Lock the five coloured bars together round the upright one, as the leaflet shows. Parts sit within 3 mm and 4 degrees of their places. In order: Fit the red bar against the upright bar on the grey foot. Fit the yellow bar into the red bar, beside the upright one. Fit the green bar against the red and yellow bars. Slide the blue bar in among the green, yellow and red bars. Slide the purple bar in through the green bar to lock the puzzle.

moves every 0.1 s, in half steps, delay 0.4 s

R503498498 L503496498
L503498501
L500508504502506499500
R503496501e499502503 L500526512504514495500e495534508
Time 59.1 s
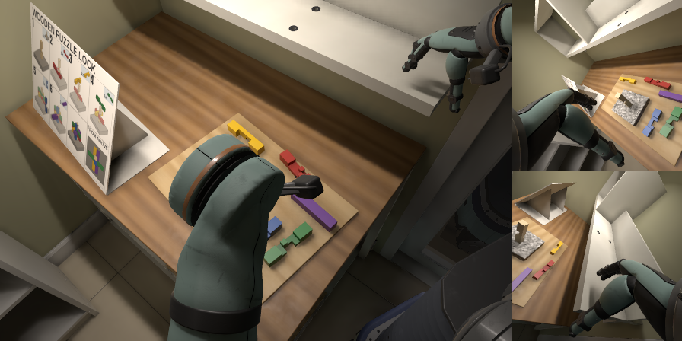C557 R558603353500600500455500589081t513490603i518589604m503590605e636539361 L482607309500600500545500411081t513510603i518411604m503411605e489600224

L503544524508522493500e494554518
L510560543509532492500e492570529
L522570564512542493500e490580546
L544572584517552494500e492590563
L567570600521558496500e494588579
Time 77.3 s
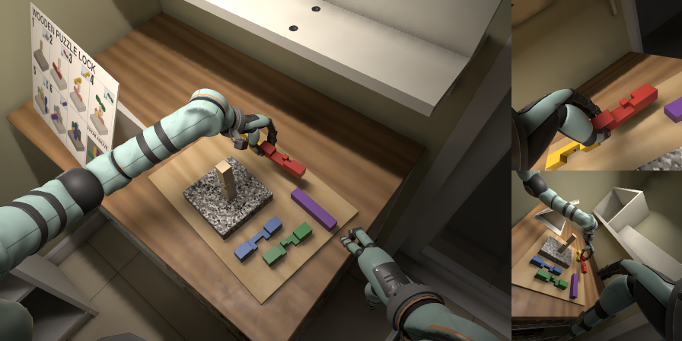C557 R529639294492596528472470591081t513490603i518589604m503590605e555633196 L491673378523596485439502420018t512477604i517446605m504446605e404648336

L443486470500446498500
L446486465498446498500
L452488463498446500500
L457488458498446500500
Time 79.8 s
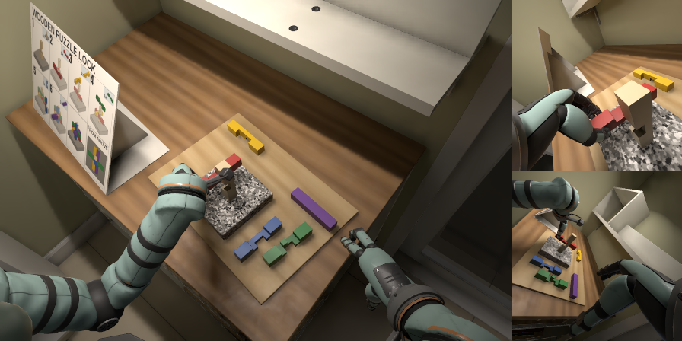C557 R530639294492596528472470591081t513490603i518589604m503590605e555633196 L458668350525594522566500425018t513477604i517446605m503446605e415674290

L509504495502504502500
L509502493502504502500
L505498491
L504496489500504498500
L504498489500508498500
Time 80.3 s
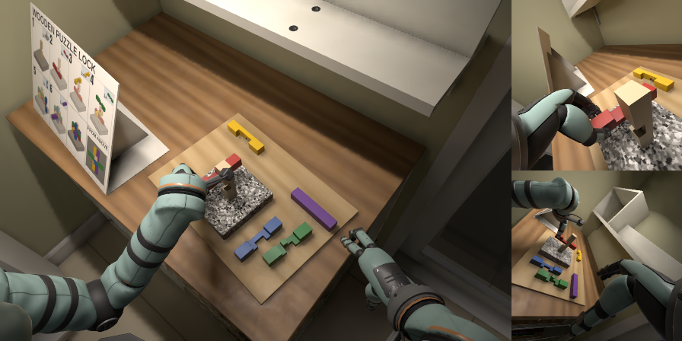C557 R530639294492596528472470591081t513490603i518589604m503590605e555633196 L459669350525594522566500425018t513477604i517446605m503446605e415674290

L501498490500506500500
L499496492
hold
hold
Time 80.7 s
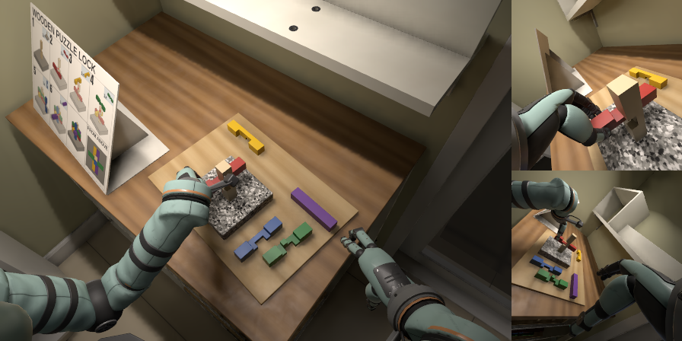C557 R530639294492596528472470591081t513490603i518589604m503590605e555633196 L461669349525594522564501423018t513477604i517446605m503446605e414674290

hold
hold
hold
Lt501484496i500513496
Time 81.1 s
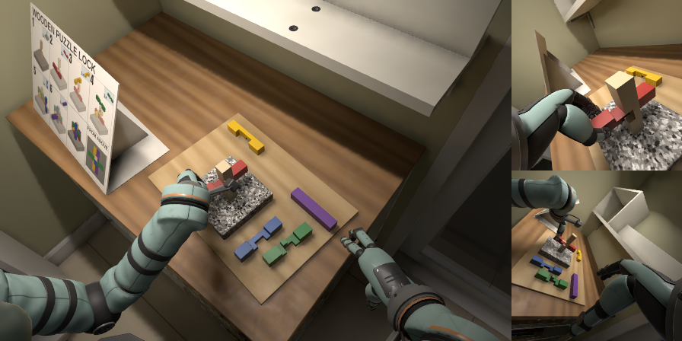C557 R530639294492596528472470591081t513490603i518589604m503590605e555633196 L461669347525594521562501421018t514477604i517446605m503446605e414674289

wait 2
L498498498t500492498i499507498m500502500
Lt500500499i499500500m500501500
Lt500501500i500499500m500499500
Lt500501500i500498500m500498500
Lt500501500i500498500m500497500
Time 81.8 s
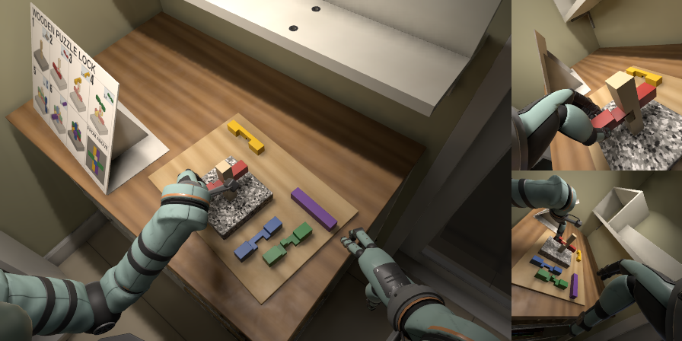C557 R530639294492596528472470591081t513490603i518589604m503590605e555633196 L461669347525594521562501421019t513477604i518446606m503446605e414674289

Lt500502500i500497500m500497500
Lt500507500i500491500m500492500
Li500492500
Lt499505500m500494500
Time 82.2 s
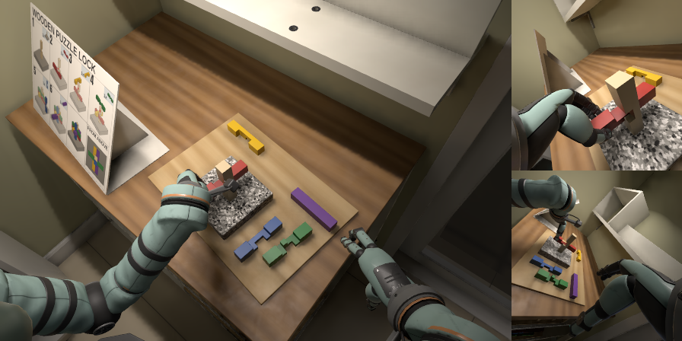C557 R530639294492596528472470591081t513490603i518589604m503590605e555633196 L461669347526594521562501421022t514479604i518444606m503445605e414674289

hold
hold
hold
hold
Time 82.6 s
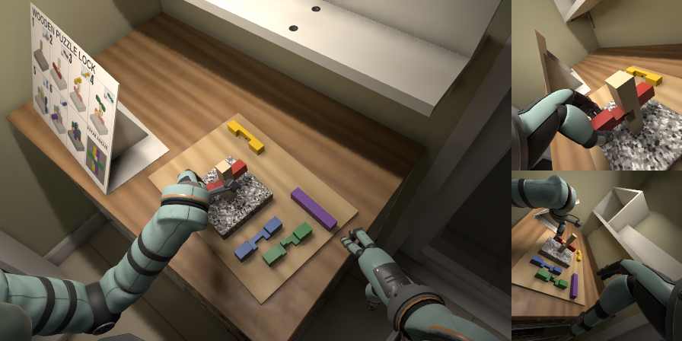C557 R530639294492596528472470591081t513490603i518589604m503590605e555633196 L461669347526594521562501421034t513484605i518437606m503438605e414674289

hold
L491472493t500501500i500499500m500499500e514496500
L484448490500502500500t500502500i500498500m500498500e526492500
L486450500497514505500t500504500i500497500m500496500e522490515
L488464514494528511500t500503500e514490526
L492480525490540516500e505492534
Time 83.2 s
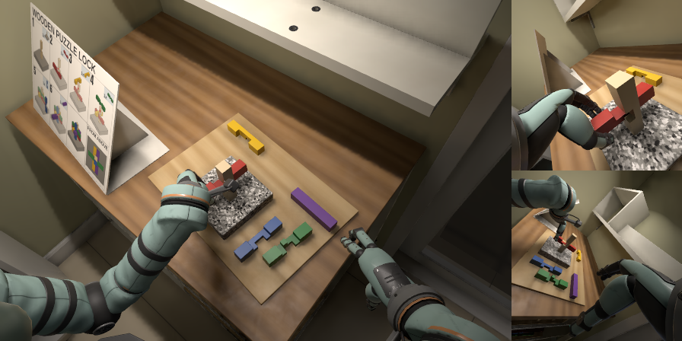C557 R530639294492596528472470591081t513490603i518589604m503590605e555633196 L461669347525594521562501421038t513486604i518435606m503435605e414674289

L495490533488548518500e498492539
L496496539490552518500e491490546
L498498543490552518500e482488555
L500500544490550516500e475484564
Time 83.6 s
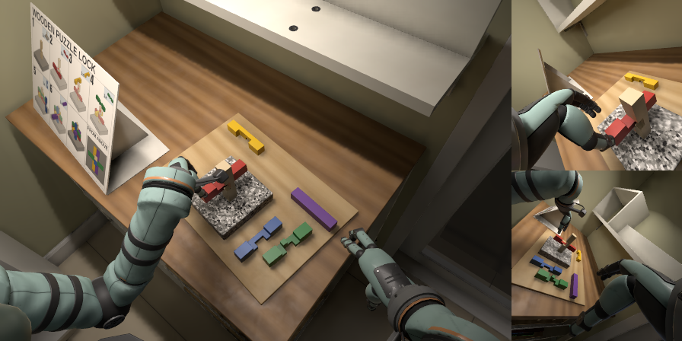C557 R530639294492595528472470591081t513490603i518589604m503590605e555633196 L458660348523596514549501413045t512489605i518432606m503432605e418672291

L503500548490552514500e466478574
L506504556492552513500
L509510563492552511500
L515516575493554507500
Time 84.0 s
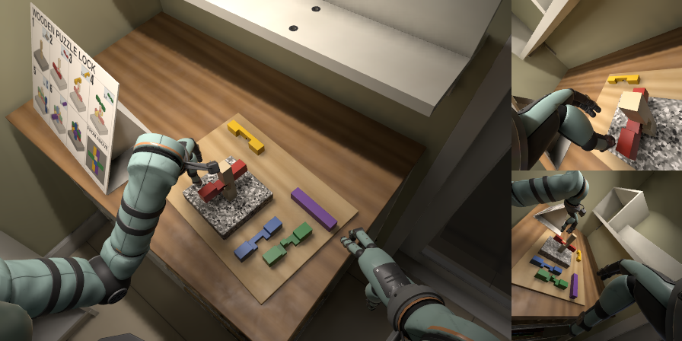C557 R530639294492596528472470591081t513490603i518589604m503590605e555633196 L458659356511599499511497401045t512490604i518432606m503431605e417670301

L520520584496554503500
L525524589502548500500
L527528591505542495500
L531532590509536491500
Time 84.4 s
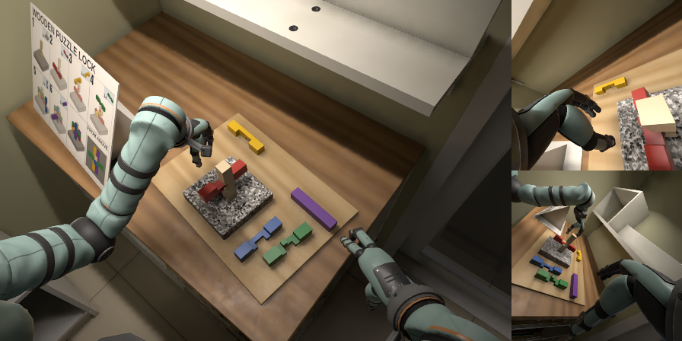C557 R530639294492596528472470591081t513490603i518589604m503590605e556633196 L460662369498599489472489405045t513490604i518432606m503431605e408664318

L531532588515530490500
L525528573515524490500
L518520554511518492500
L508510529508510497500
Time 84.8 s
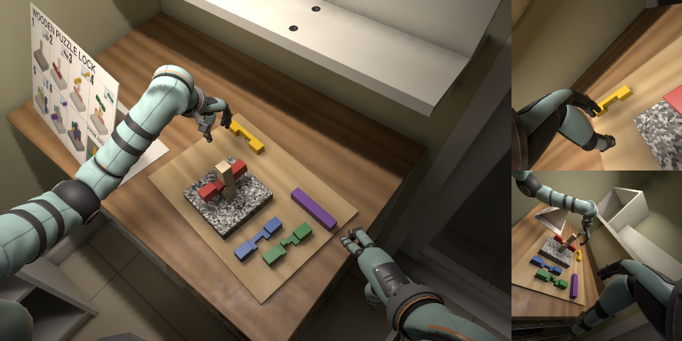C557 R530639294492596528472470591081t513490603i518589604m503590605e556633196 L466668390495599491440489421045t512490604i518432606m503431605e401652333

hold
hold
hold
hold
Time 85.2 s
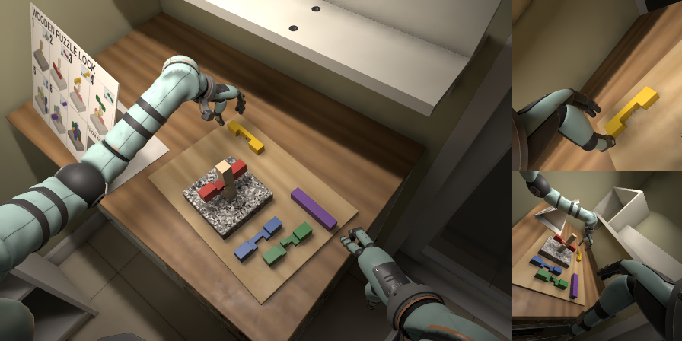C557 R530639294492596528472470591081t513490603i518589604m503590605e556633196 L472674405500600499427499432045t512490604i518432606m503431605e405646338

hold
hold
L499498496
L501498496
hold
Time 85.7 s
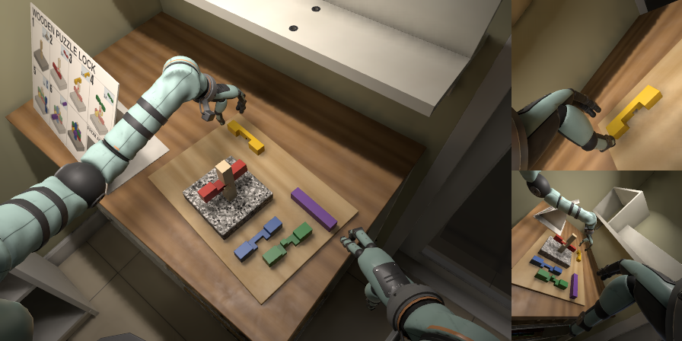C557 R530639294492596528472470591081t513490603i518589604m503590605e556633196 L472674405500600500427500432045t512490604i518432606m503431605e405645338

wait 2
L498516498
L498534498t500496500i500503500m500503500
L500536498t500495500i500505500m500505500
L500532498m500505500
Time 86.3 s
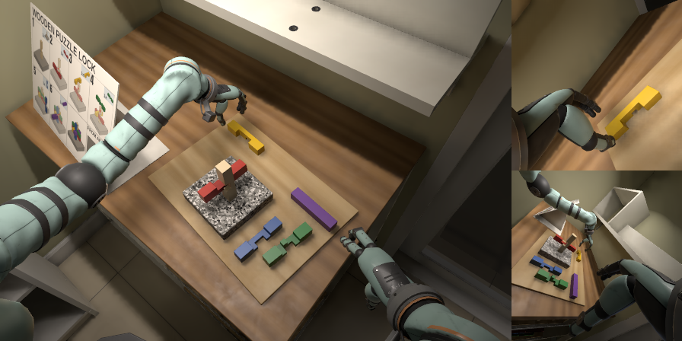C557 R530639294492596528472470591081t513490603i518589604m503590605e556633196 L472674405500600500427500432045t512490604i518432606m503431605e405646338

L498526498500500498500t500495499i500503499m500501499
L497520496t500499500m500501500
L497510496
hold
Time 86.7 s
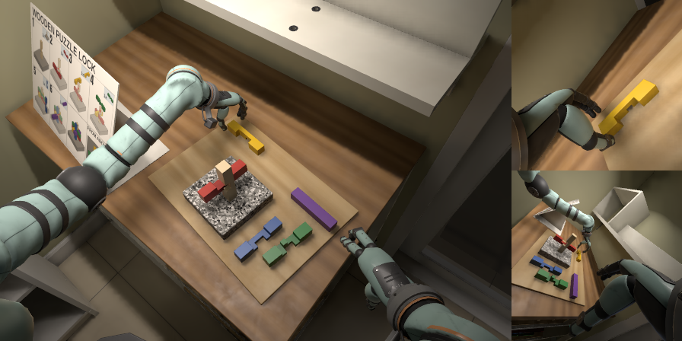C557 R530639294492596528472470591081t513490603i518589604m503590605e556633196 L472681405499600500427500432041t513487605i518434606m503434605e405647337

hold
Lt500498500i500502500m500503500
Lt500495500i500504500m500505500
Lm500505500
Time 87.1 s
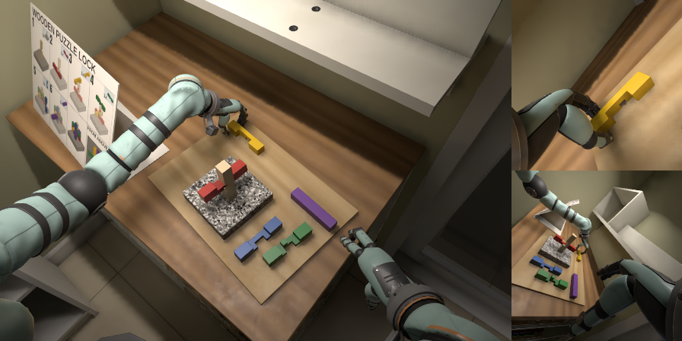C557 R530639294492596528472470591081t513490603i518589604m503590605e556633196 L472686405500600500427500432035t513484604i518437605m503436605e405649335

Lt500495500i500504500m500505500
Lt500496500i500503500m500505500
Lt500496500i500503500m500505500
L500496498t500496500i500503501m500505500
Lt500501500i500503501m500501500
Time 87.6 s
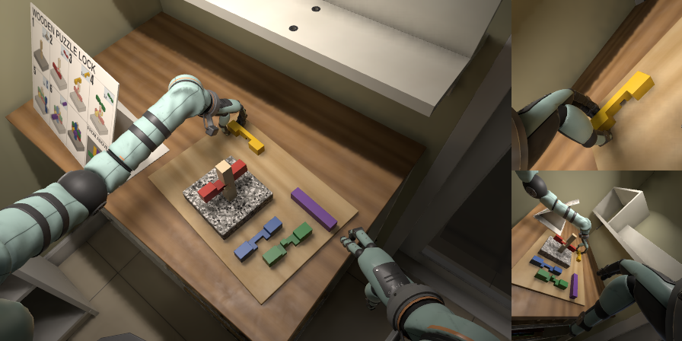C557 R530639294492596528472470591081t513490603i518589604m503590605e556633196 L472686405500600500427500432027t513481605i518441605m503441605e405649335

Li500504500
Lt500497499i500502499m500502499
Lt501490498i500504499m500504499
Lt501483496i500507498m500505498
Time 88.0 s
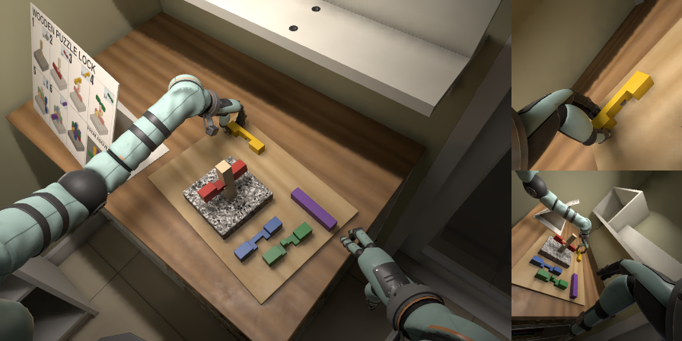C557 R530639294492596528472470591081t513490603i518589604m503590605e556633196 L472686405500600500427500432021t513478605i518444606m503445606e405649335

L498494498t502481495i500510497m500506498
L498476498t501483495
L500456498i499511497m501507498
L500448498
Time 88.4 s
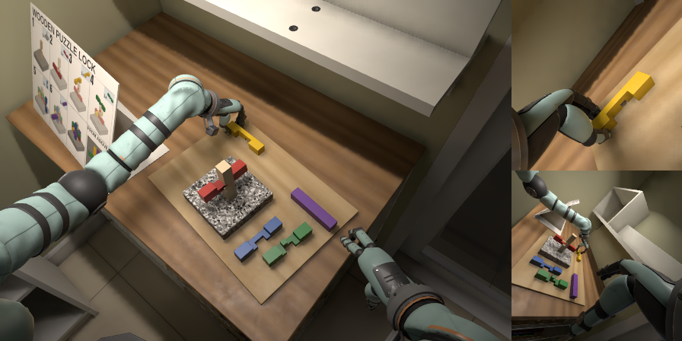C557 R530639294492596528472470591081t513490603i518589604m503590605e556633196 L472686405500600500427500432020t513478605i518445605m503446605e405649335

L500454498
L500470498
hold
hold
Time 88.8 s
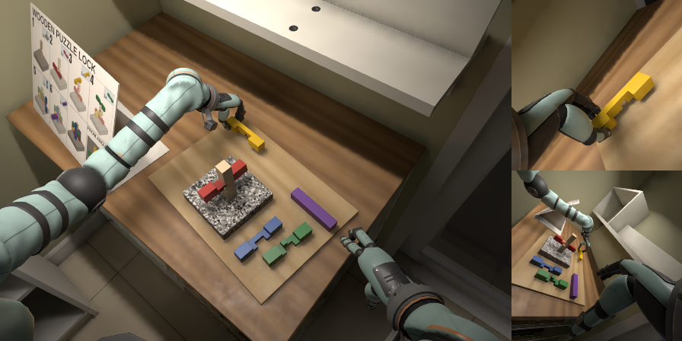C557 R530639294492596528472470591081t513490603i518589604m503590605e556633196 L472680405500600500427500432018t513477604i518446606m503446606e405648336

L498496498
hold
hold
R487520522495492497500t500502501i500498501m500497500 L480480477503502504500
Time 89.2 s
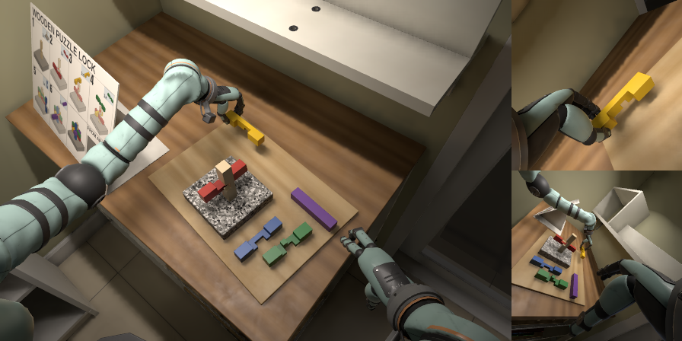C557 R530639294492596528472470591081t513490603i518589604m503590605e556633196 L472675405500600500427500432018t513477605i517446606m504446606e405646337

R475542548489486496500t500508501i500492501m500492500 L461464453507502507500
R467554563487482494500t500511501i500489501m500488500 L449456439509502507500
R464562570486478490500t500512500i500488500m500488500 L441450430509504509500
R462564572486478490500t500512500i500489500m500488500 L439446428510506511500e447516482
R462566572485478492500t500502500i500499500m500499500 L441450428509504509500
R464566572485478492500t500510500i500494500m500496500 L453474438505502507500
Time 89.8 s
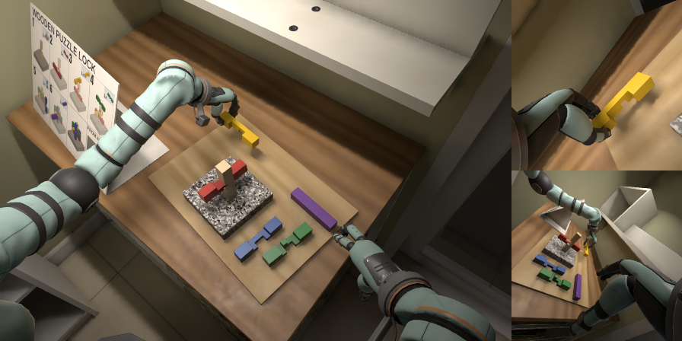C557 R527645299491597524467475591081t513492604i518586605m503587605e555635202 L468672400498600503426500433018t513477605i517446606m504446606e400649336

R464564572486478490500t500503500i500498500e449510594 L465502453503502508500
R467558565489480492500t500505500i500496500m500495500 L481524466
R473546550491484493500t500503500i500498500m500499500 L495534477
R486524526495492495500t501515498i500490499m500495499 L502524484
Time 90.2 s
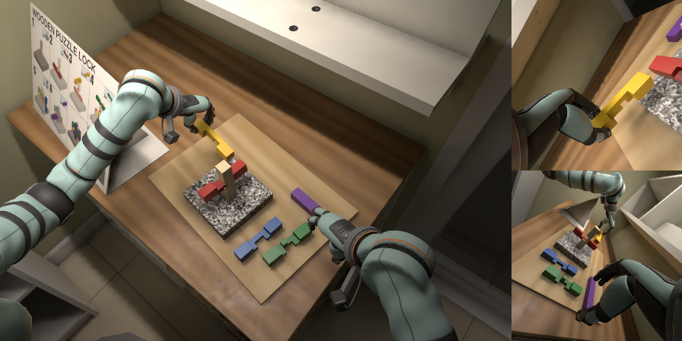C557 R519660315494599511451488586055t513505604i518573606m503573605e549638223 L455661385492599512424502435018t513477605i517446606m504446606e386653331

Rt500501500i500498500m500498500 L506510485
Rt500497500m500498500 L510500484
L510498486
L507498491
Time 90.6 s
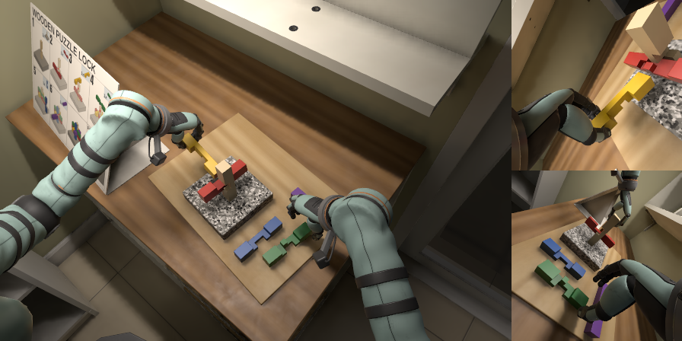C557 R512673330499600500437499578048t513510605i518570606m504571605e539638241 L450666378489598513423500436018t513477605i517446606m504446606e380657326

L501496496
L497490505
L492480513
R500496498 L498460516
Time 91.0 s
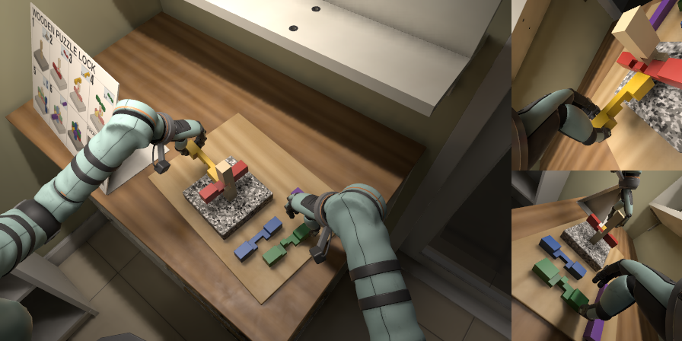C557 R512674330500600500437500578044t513512604i518568606m504569605e538638242 L452667375489598513424500435018t512477604i517446606m504446606e381658325

L510444515
L525442504m500508496
L539450488e546482524
L552468466e552496511
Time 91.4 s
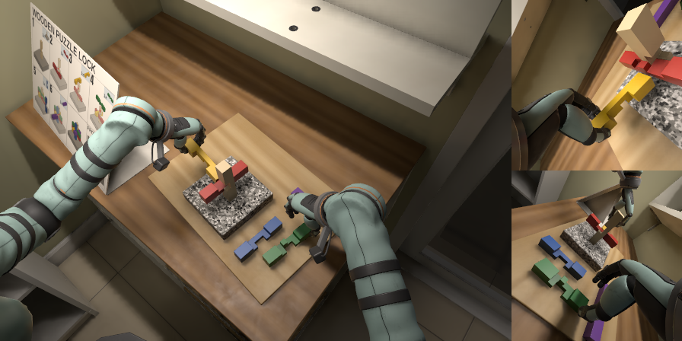C557 R512674331500600500437500578045t513510604i518568606m504569605e538638242 L451666377489598513423500436018t512477605i517446606m504446606e380657326

L559486449
L557496445t502483495m500507498
L549502448
L524514460
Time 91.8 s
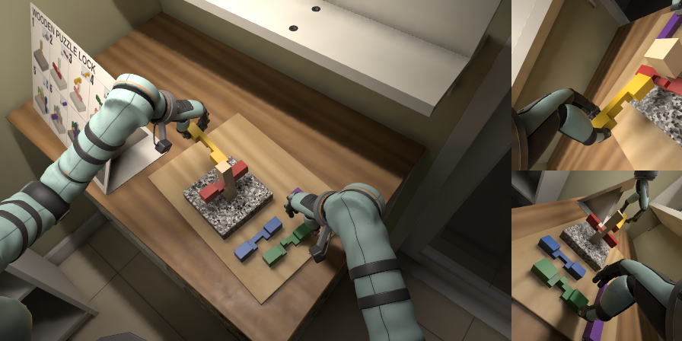C557 R512674331500600500437500578045t513510604i518568606m504569605e538638243 L456655378489598513424500436018t513477605i517446606m504446605e387652333

L502524471
L496516484
L497502494
hold
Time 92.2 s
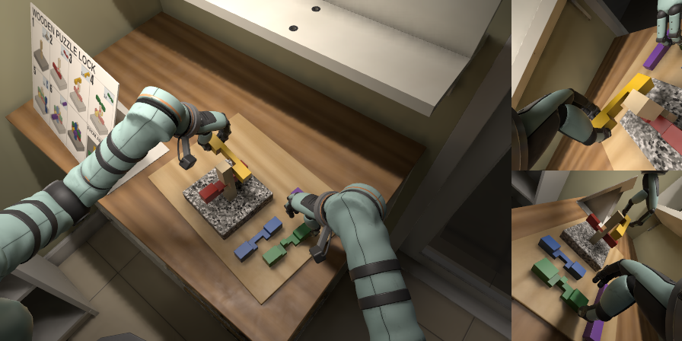C557 R512674331500600500437500578045t513510604i518568606m504569605e538638243 L468654367488598513424500435018t513477605i517446606m504446605e397653332

hold
hold
hold
hold
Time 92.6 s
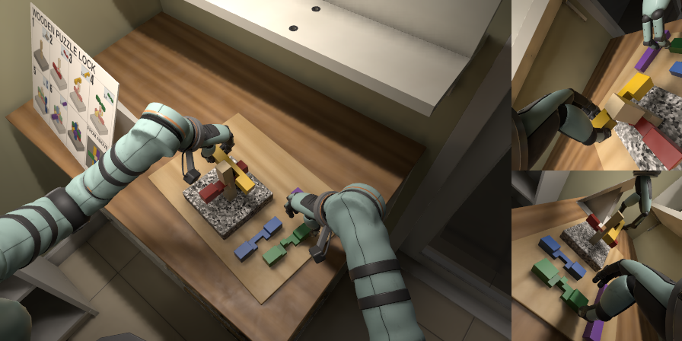C557 R512674331500600500437500578045t513510604i518568606m504569605e538638243 L469658364489598513424500436018t513477605i517446606m504447605e396655330

hold
hold
R499494496
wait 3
L492502497498502498500
L486508498497504496500
